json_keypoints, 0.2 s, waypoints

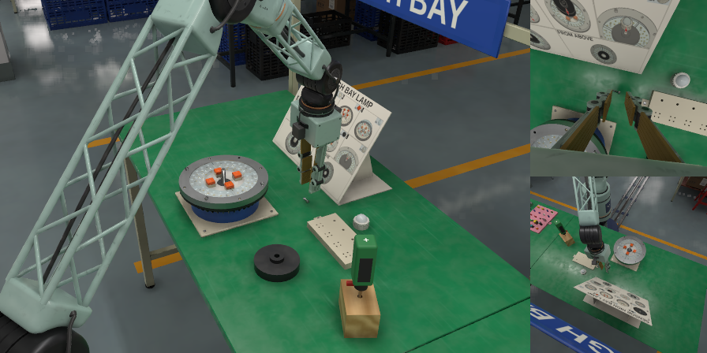R 498 -754 83, 12 -4 -99, -99 -10 -12, 34. Camera -592 -102 913, 76 -36 -54, -43 -90 -1
{"arm": {"points": [483.9, -749.3, 202.1, 524.7, -751.4, 86.2, 471.8, -756.7, 80.0]}}

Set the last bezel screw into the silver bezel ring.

{"arm": {"points": [487.6, -750.4, 200.6, 521.2, -741.5, 82.7, 473.5, -765.6, 79.4]}}
